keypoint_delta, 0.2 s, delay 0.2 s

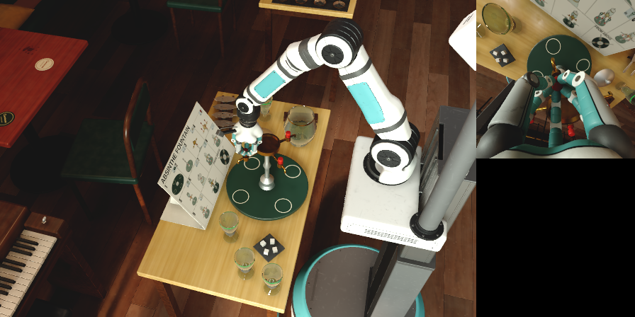R -33 1316 1091, -6 100 0, 63 4 78, 12, tips 0 -14 146, 18 -5 147, 9 13 146, -6 10 145, -10 -4 146. Base. Camera 1609, -4 78 62, 100 5 0

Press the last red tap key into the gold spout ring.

R495515497514501514500498496t502515490i469507478m493477485r506492494l509502495 B500500500
